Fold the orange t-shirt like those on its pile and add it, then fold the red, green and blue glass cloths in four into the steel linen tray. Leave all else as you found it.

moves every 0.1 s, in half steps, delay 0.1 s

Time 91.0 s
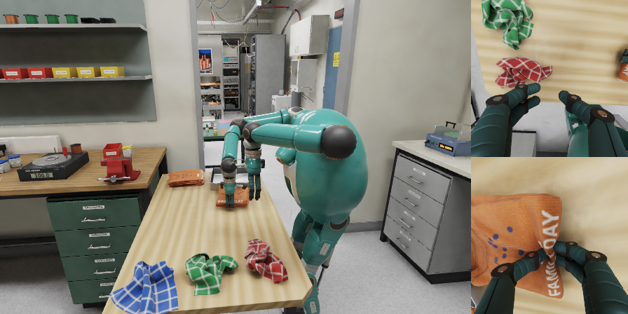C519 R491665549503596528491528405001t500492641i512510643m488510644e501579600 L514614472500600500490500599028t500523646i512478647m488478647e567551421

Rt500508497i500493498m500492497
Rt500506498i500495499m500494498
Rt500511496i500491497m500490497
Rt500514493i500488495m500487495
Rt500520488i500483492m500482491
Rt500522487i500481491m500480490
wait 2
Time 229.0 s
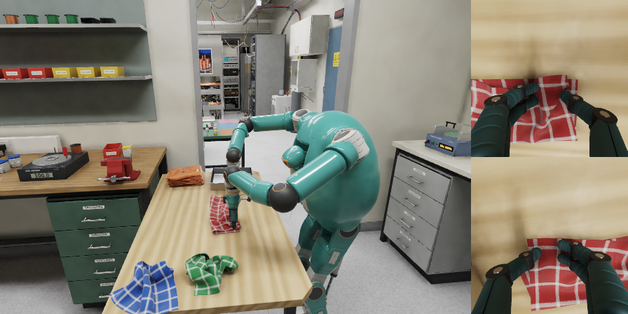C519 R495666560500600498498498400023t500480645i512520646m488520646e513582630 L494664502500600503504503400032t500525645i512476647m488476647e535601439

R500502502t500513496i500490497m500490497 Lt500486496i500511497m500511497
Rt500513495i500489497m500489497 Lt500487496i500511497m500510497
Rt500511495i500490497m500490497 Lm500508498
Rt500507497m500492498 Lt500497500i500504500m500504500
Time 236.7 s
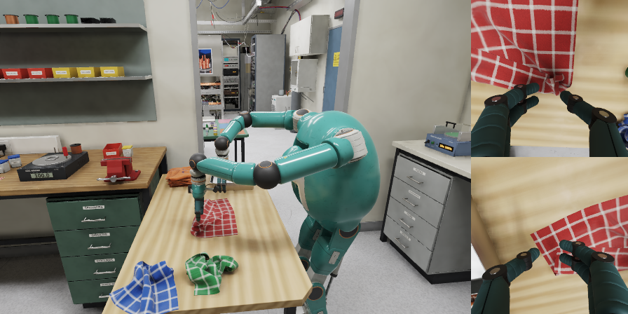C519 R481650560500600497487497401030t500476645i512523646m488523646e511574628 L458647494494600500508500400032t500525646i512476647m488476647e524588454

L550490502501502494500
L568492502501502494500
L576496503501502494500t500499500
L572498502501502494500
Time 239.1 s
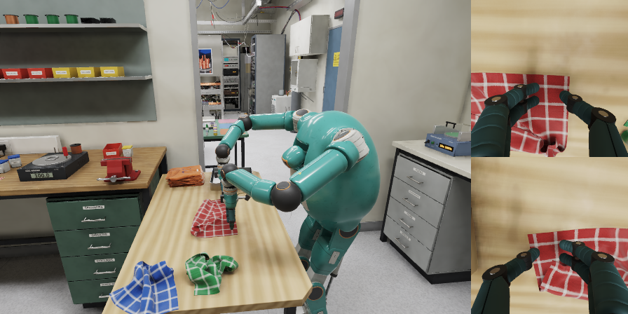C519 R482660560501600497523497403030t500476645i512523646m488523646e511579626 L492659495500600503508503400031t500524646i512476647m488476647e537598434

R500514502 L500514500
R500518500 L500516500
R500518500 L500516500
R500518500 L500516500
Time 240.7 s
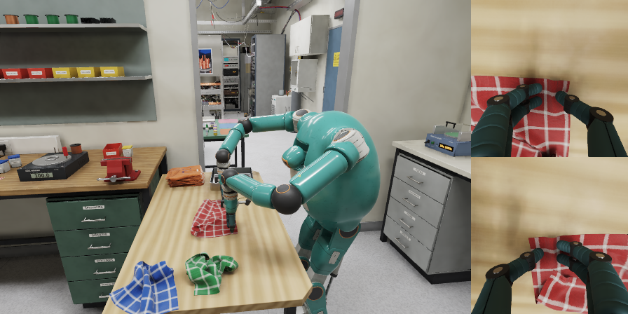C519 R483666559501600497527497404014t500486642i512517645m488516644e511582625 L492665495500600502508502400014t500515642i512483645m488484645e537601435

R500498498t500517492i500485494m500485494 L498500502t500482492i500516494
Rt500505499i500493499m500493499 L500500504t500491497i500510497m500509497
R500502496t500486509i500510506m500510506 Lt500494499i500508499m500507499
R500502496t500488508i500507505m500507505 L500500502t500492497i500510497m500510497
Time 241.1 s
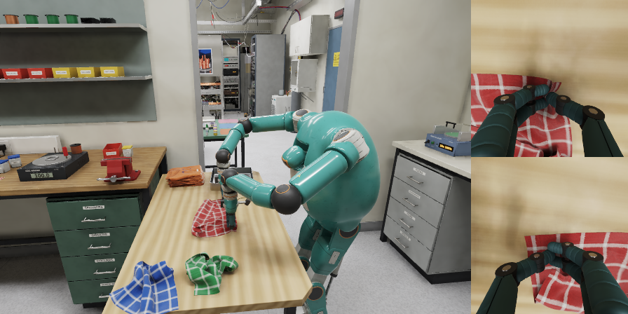C519 R483666559501600497526497404000t500499638i512506642m488505642e511582625 L492665496500600502508502400000t500503639i512491643m488492643e537601436

R502502496t500491505 L500500504t500488494i500513495m500513495
R502500496t500504499i500497499m500497499 L499502506t500484491i500516493m500515493
Rt500501502i500498501m500497501 Lt500482489i500518491m500517491
R500504498t500501502 L500502502t500481489i500518491m500518491
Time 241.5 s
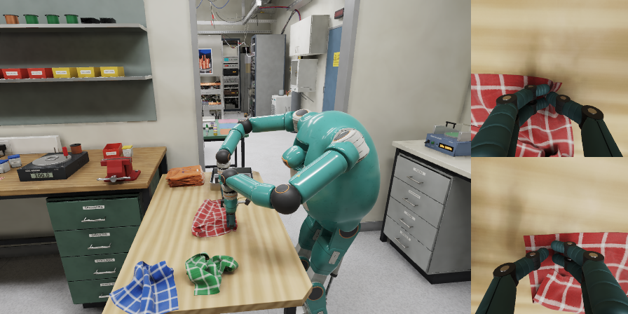C519 R483666558501600497526497404001t500491643i512510645m488510645e511583624 L492665496500600502508502400000t500503640i512492644m488493644e537601436

Rt500501502i500498502m500498502 Li500518491
R500504498t500503501i500497501m500496500 Li500519491
Rt500504501i500496501m500495500 Lt500481488m500518491
R500506500t500504500i500495500m500494500
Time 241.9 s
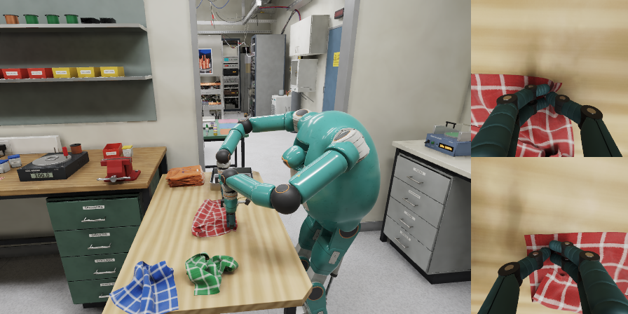C519 R483666558501600497526497404000t500494645i512507647m488507647e511583624 L492665497500600503508503400000t500503640i512493644m488493644e537601437

Rt500504500i500495500m500495500
Rt500504498i500496498m500496498 Lm500518491
Rt500517491i500487494m500487493
Rt500527482i500479488m500478487
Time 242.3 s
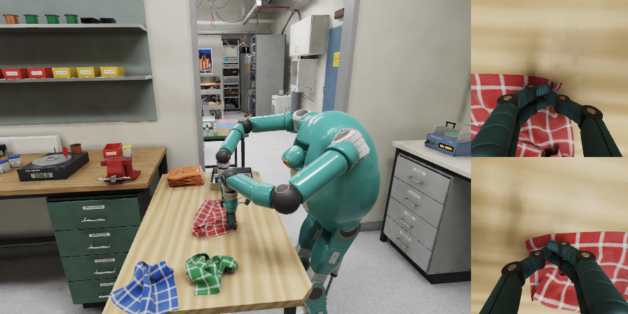C519 R483666558501600497526497404000t500497645i512503646m488504647e511583624 L492665497500600503508503400000t500503641i512493644m488494644e537601437

Rt500530479i500476486m500476486
Rt500527480
Rt500524482
hold
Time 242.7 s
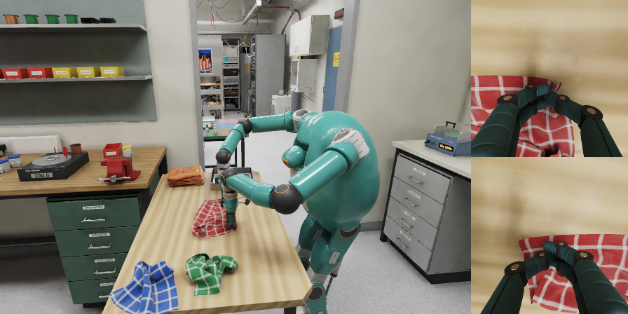C519 R483666558501600497526497404000t500504642i512499644m488498644e511583624 L492665497500600503508503400000t500503641i512493644m488494644e537601437

Rt500522483 Li500519490
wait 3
R500490500502502500500 L498492500
R500478498502504500500 L498480502
R498466496502508500500 L496468502498500502500
R500462496502510500500 L494464501
R500458496502510500500e496470500 L494460503498500500500
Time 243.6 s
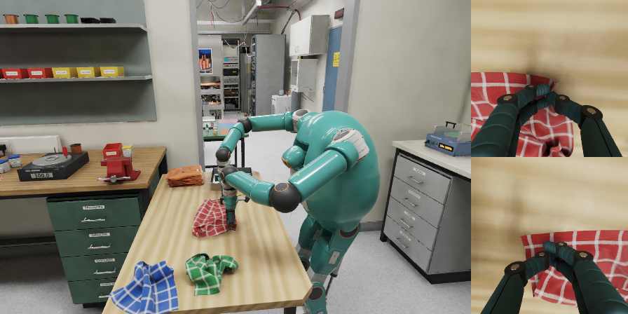C519 R483663558501600498524498403000t500504642i512498644m488498644e510581624 L491662497500600502508502400000t500503641i512493644m488494644e536599436

R500460496502510500500t500491503i500506502m500506502 L494460503
R500466498502508500500i500507503m500506503 L496468502498500498500
R500472498502506500500 L496474500
R500486498t500498500i500501500m500501500 L498486502498500500500
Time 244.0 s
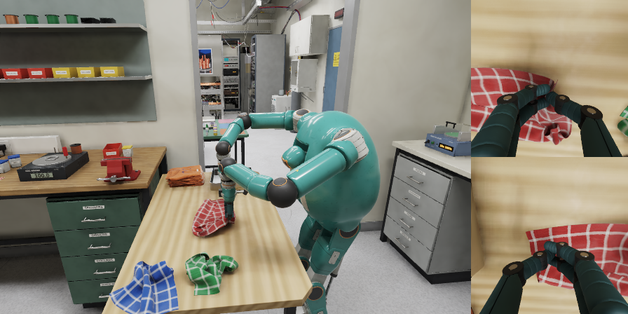C519 R483654557500600500516500401000t500500643i512500645m488501645e510575624 L490653497500600501508501400000t500503641i512493644m488494644e534595437

R500496498t500495501i500503501m500503501 L500496500
Ri500504502
Ri500504502
hold
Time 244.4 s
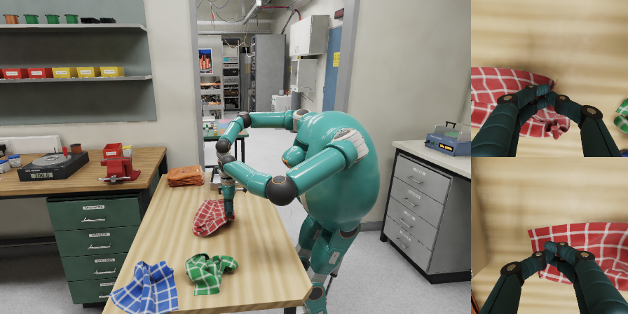C519 R483652557500600500515500401000t500500642i512500645m488500645e510574623 L490651497500600500508500400000t500503641i512493644m488494644e533594437

R500502500t500495501m500505501
R500506502498498500500t500492502i500508502m500507502 L500504500
R500510504t500487503i500512503m500512503 L500510500
R500512504498496500500t500483503i500517503m500516503 L502514500
R500516504500496500500 L502514500
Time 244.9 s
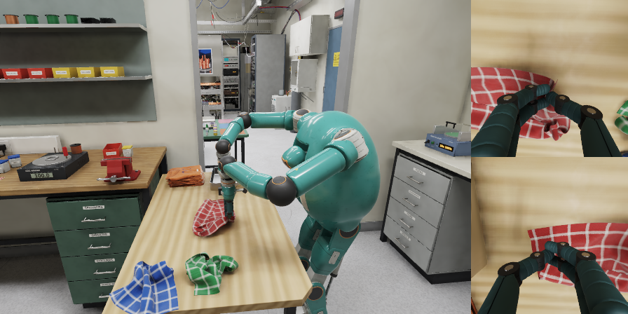C519 R483653557500600499516499401000t500495642i512505646m488505646e510575624 L490652497500600500508500400000t500503641i512493644m488494644e534595438

R499518506500494500500t500490501i500510501m500510501 L502516500
R499516506498494500500t500493501i500507500m500507500 L504518500
R499516506498494500500t500496501i500504500 L504518500
R499518506498494500500t500496501i500504500m500504500 L502516502
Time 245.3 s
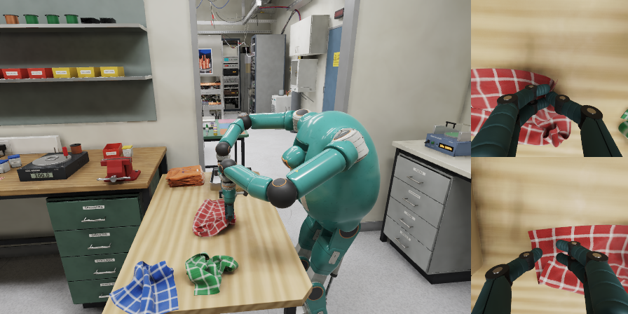C519 R483656558500600499520499402020t500481644i512518648m488518648e510577625 L490655497500600500508500400000t500503641i512493644m488494644e534596438

R497518506498494500500t500498500 L502516500
R497514506t500496500i500504499m500504499 L502514500
R500510504500496500500 L502512500
R500510502t500499500i500502499 L502510500
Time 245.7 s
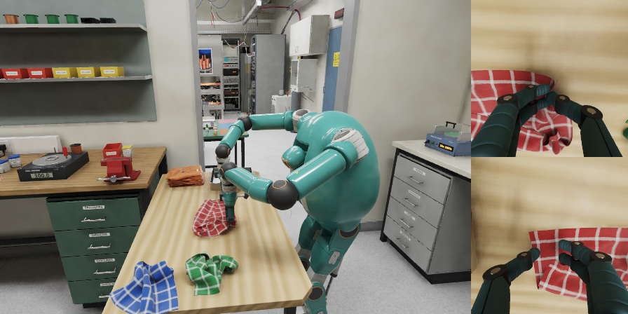C519 R482660559500600497524497403030t500476645i512523647m488522647e511579626 L491659498500600500508500400000t500503641i512493644m488494644e535598438

R500514500m500501500
R500518500i500499500m500499500
R500520500m500499500
R500522500
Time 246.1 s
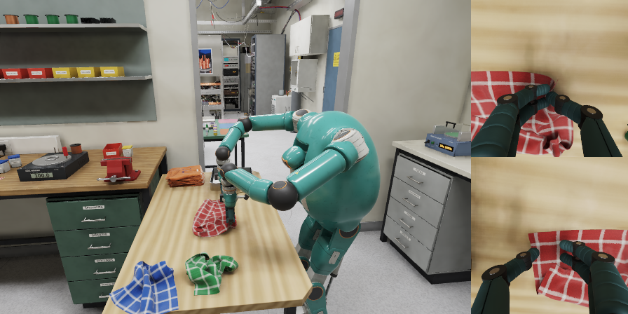C519 R482663559500600498525498403031t500475645i512524647m488523647e511580626 L491660497500600500508500400000t500503641i512493644m488494644e535599438

R500520500
R500516500
hold
Rt500500501
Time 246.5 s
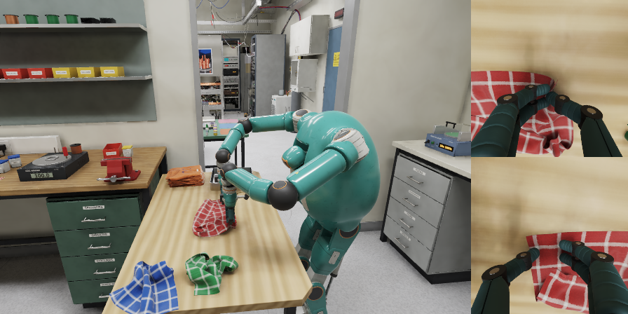C519 R482666559500600498525498403030t500476645i512523647m488523647e511582625 L491660497500600500508500400000t500503641i512493644m488494644e535599438

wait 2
Ri500499500
Rt500507498i500493498m500494498
Rt500514495i500488496m500488496
Rt500516494i500487496m500487496
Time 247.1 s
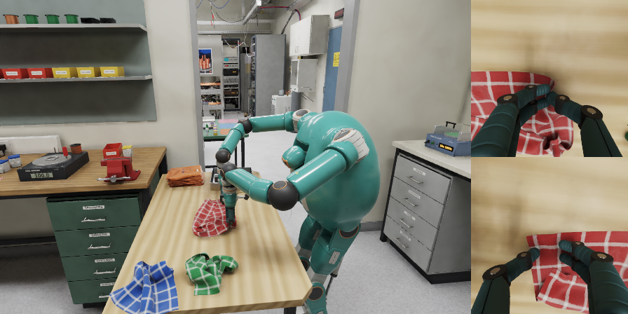C519 R482666559500600498525498403029t500476645i512522647m488523646e511582625 L491660498500600500508500400000t500503641i512493644m488494644e535599438

Rt500510497i500492498m500492498
Rt500502501i500497501m500497501
Rt500498502i500500501m500501501
Rt500495503i500503502m500503502
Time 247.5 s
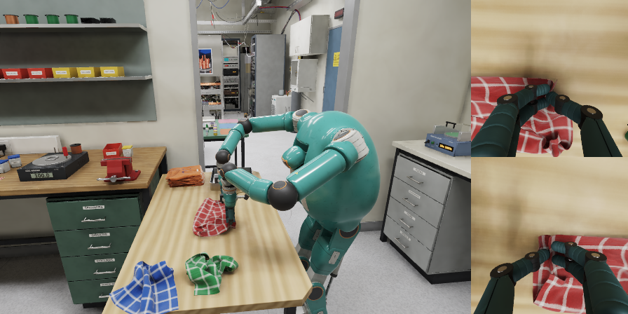C519 R482667559500600498525498403002t500491641i512511643m488511643e511583625 L491660498500600500508500400000t500503641i512493644m488494644e535599438

R500502500t500492503i500506502m500506502
Rt500491503i500508502m500507502
Rt500491503i500508502m500507502
Rt500492503i500507502m500506502
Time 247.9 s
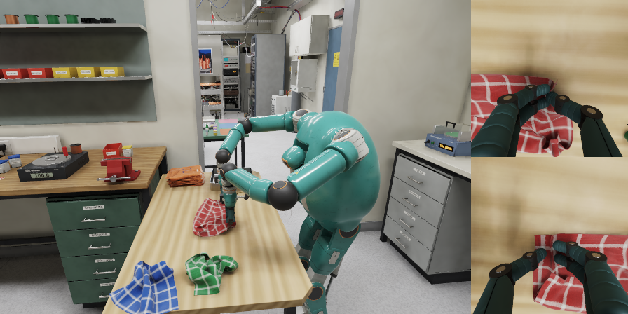C519 R482666559500600497525498403012t500486643i512514645m488515645e511583625 L491660497500600500508500400000t500503641i512493644m488494644e535599438

Rt500496502i500502501m500501501
R502506500t500503499i500496499m500496499
Rt500509497i500491497m500491497
Rt500512496i500489497m500489497
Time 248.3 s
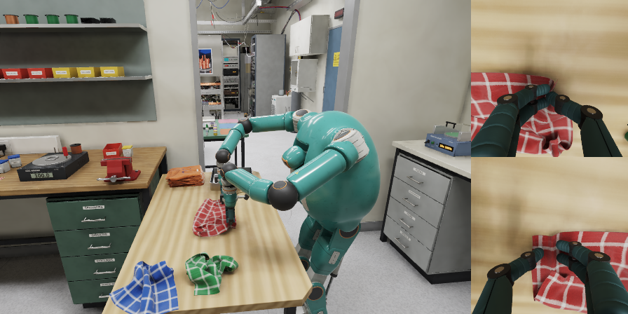C519 R482666559500600498525498403018t500483644i512518646m488518646e511583625 L491660497500600500508500400000t500503641i512493644m488494644e535599438

Rt500513495i500489497m500489496
Rt500511496i500490497m500490497
R500502500t500513494i500488496m500488496
Rt500513494
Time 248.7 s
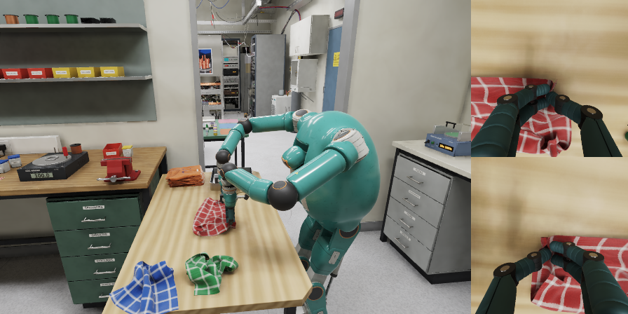C519 R483667559500600498525498403000t500494641i512508643m488508643e511583625 L491660498500600500508500400000t500503641i512493644m488494644e535599438

R500504498t500518490i500484493m500485493
Rt500520487i500482491m500482491
Rt500521487i500482491
Ri500482491
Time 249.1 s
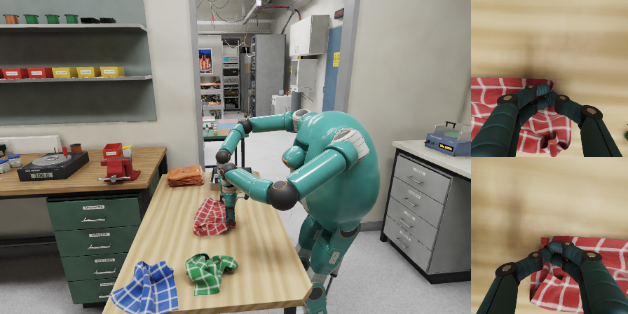C519 R483667559500600497525497403000t500495641i512506644m488506644e511583624 L491660498500600500508500400000t500503641i512493644m488494644e535599438

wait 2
R500492500 L498492502
R500478500500504500500 L496482502
R498462498500506500500m500482491 L496470502
R498454498502506500500e498468498 L496466502
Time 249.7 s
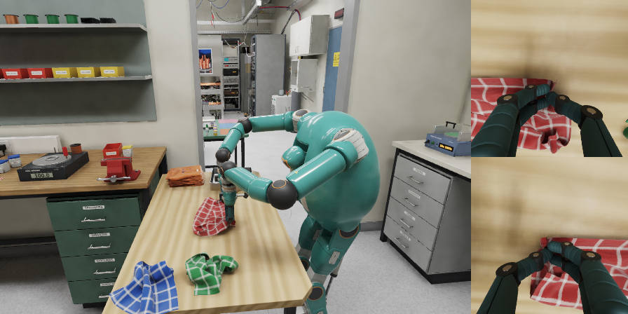C519 R483664559500600497523497403000t500496641i512506643m488506644e511582625 L491657498500600500508500400000t500503641i512493644m488494644e534598438

R498448496502506500500 L494464501
R498446496502506500500 L492462501
R498452498502506500500i500482491 L494466501
R496452496502506500500 L494466501
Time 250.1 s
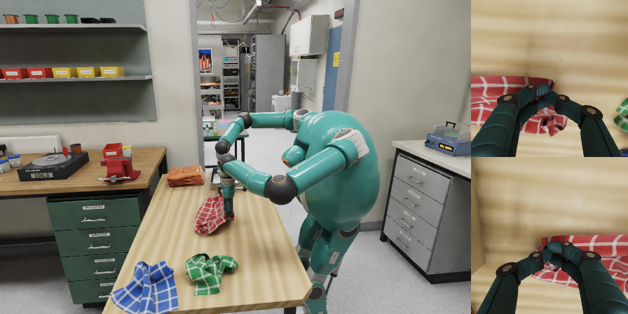C519 R482653558500600499519499402000t500496641i512505643m488506644e511575625 L489650498500600500508500400000t500503641i512493644m488494644e533594438

R498458498502506500500t500521487 L496472502
R500468498 L498478502
R498484498500502498500 L498488502
L498496500
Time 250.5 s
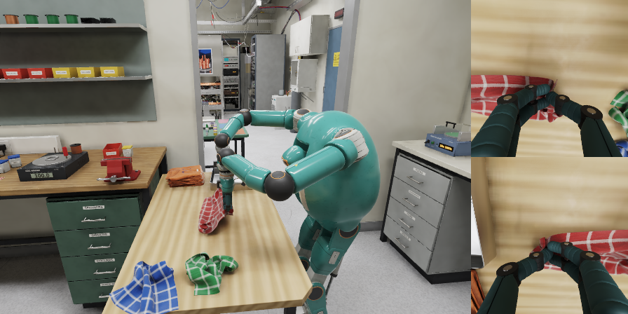C519 R482644557500600500515500401000t500496641i512505644m488506644e510571625 L489644499500600500508500400000t500503641i512493644m488494644e532591439

R500502500m500482491
R502500500 L500500500
Rm500481490
hold
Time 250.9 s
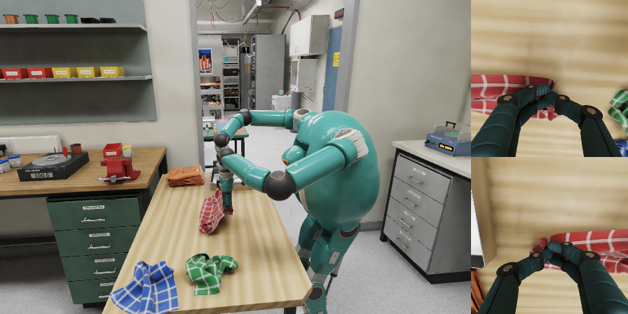C519 R482644557500600500515500401000t500496641i512505644m488505644e510571625 L488644498500600500508500400000t500503641i512493644m488494644e532591439

R500498500 L500498500
R500488500 L500488500
R500476500 L500476500
R498466500 L500466500
R498458500 L498458500
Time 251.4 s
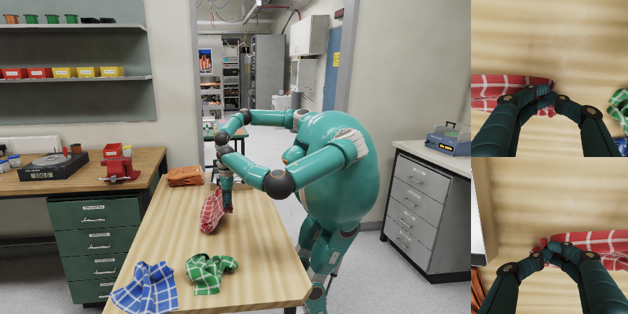C519 R482642557500600500515500401000t500496641i512505644m488505644e510569625 L488641499500600500508500400000t500503641i512493644m488494644e532589439

R498452500 L498452500
R500448500e502466502 L498448500
R500442500 L498442500
R500440498 L500440498
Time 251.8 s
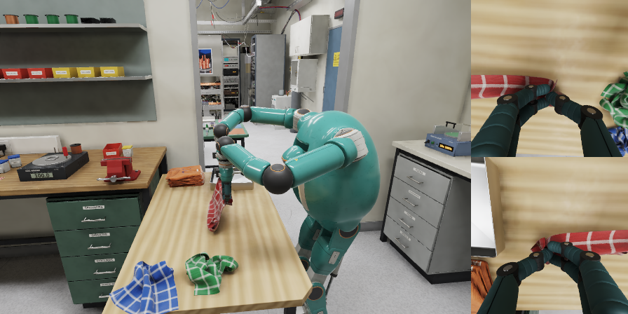C519 R481632557500600500515500401000t500496641i512505644m488505644e511564625 L488631499500600500508500400000t500503641i512493644m488494644e530584439

R498434498 L498436500e494444499
R498434500 L498436500e496434500
R500436500 L498434500e498432500
R500436500 L498436500e502428502
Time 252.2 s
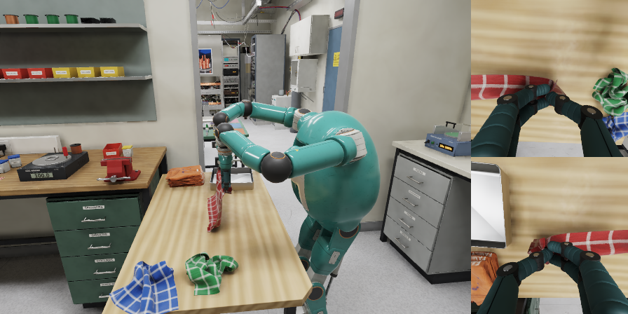C519 R481618557500600500515500401000t500496641i512505644m488505644e512557625 L488617499500600500508500400000t500503641i512493644m488494644e529574439

R498436498 L498436500e504432502
R498434498 L498436500e503444506
R500444500 L498444500e501454506
R500446500 L498446500e505450507
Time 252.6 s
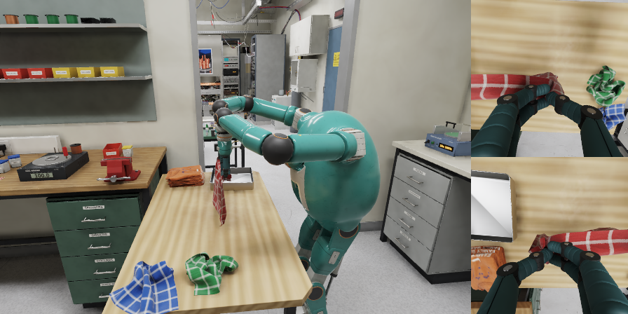C519 R481604557500600500515500401000t500496641i512505644m488505644e513550624 L488604498500600500509500400000t500503641i512493644m488494644e530560439

R498452500 L498450500e507450507
R500452500 L498452500e509450507
R500464500 L500464500e505466507
R498470500 L498470500498502500500e505472507
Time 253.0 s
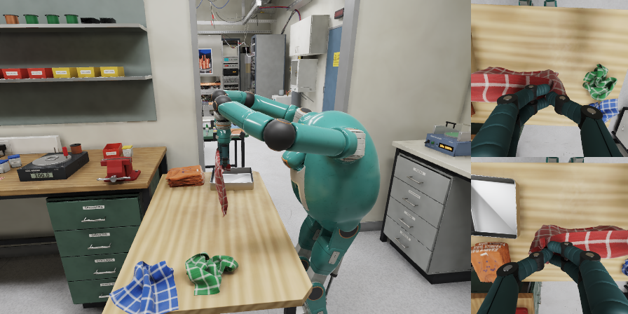C519 R481593557500600500515500401000t500496641i512505644m488505644e514546623 L487593498500600500509500400000t500503641i512493644m488494644e531549441

R498482498 L498484500e504480504
L500494500500500500500
hold
hold
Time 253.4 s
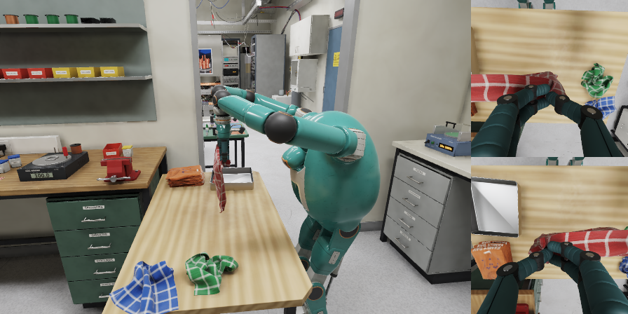C519 R480590557501600500515500401000t500496641i512505644m488505644e514544622 L487589498500600500508500400000t500503641i512493644m488494644e532545441

hold
L500502500
hold
hold
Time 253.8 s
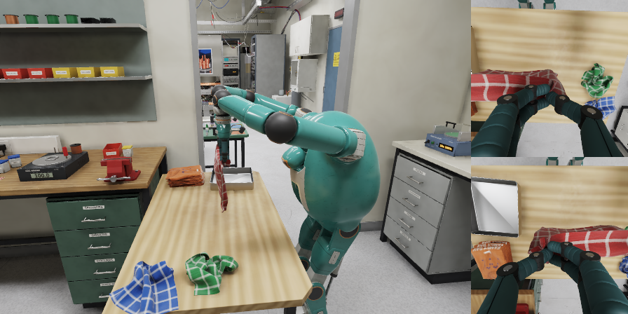C519 R480589557500600500515500401000t500496641i512505644m488505644e514544622 L487589498500600500508500400000t500503641i512493644m488494644e532545441

hold
hold
B498500500
B491500500
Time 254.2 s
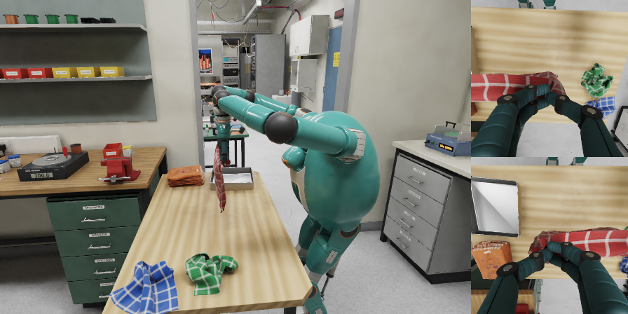C519 R480589557500600500515500401000t500496641i512505644m488505644e514544622 L487589498500600500508500400000t500503641i512493644m488494644e532545441

R502500500 B480500500
R508498501500500502500 B467500501
B456500501
B447500501
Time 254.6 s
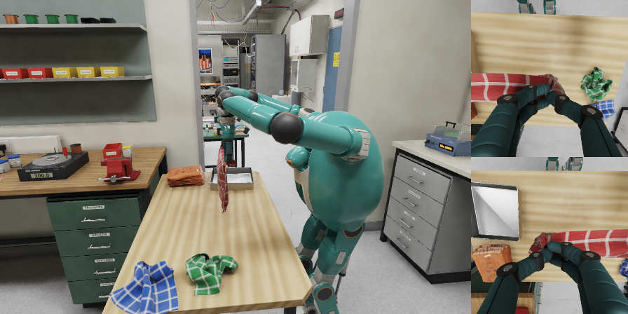C519 R487590557501600500515500401000t500496641i512505644m488505644e521544623 L494589499501600500508500400000t500503641i512493644m488494644e539545442

B441500500
B436499501
B435499501
B434500501
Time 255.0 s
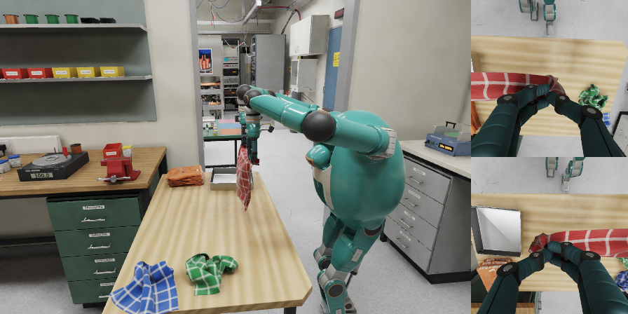C519 R509590560500600500515500401000t500496641i512505644m488505644e546544626 L516589501500600500508500400000t500503641i512493644m488494644e564545445

B437500501
B442500501
B449500500
R494502501 B458500500
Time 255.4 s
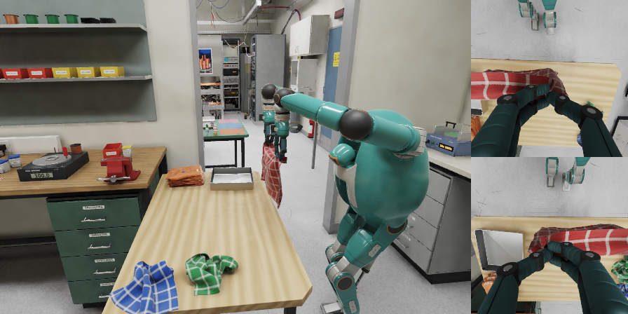C519 R540589563500600500515500401000t500496641i512505644m488505644e572544629 L547588505500600500509500400000t500503641i512493644m488494644e591545448

B469500501
B482500501
B493500500
hold
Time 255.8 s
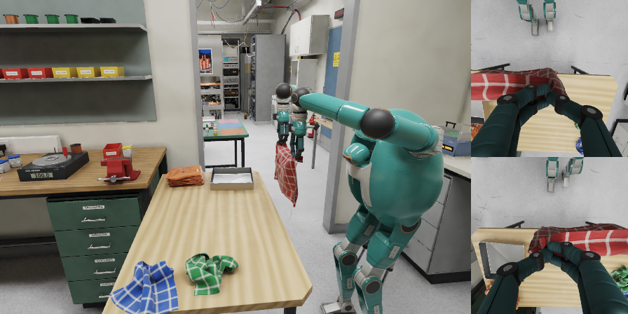C519 R554589565499600500516500401000t500496641i512505644m488505644e586544630 L561588506500600500509500400000t500503641i512493644m488494644e606545449

hold
hold
hold
hold
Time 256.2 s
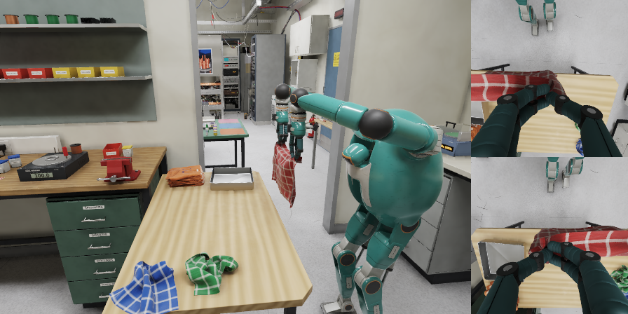C519 R553590565500600500515500401000t500496641i512505644m488505644e586544630 L560589506500600500509500400000t500503641i512493644m488494644e605545449

hold
hold
hold
hold
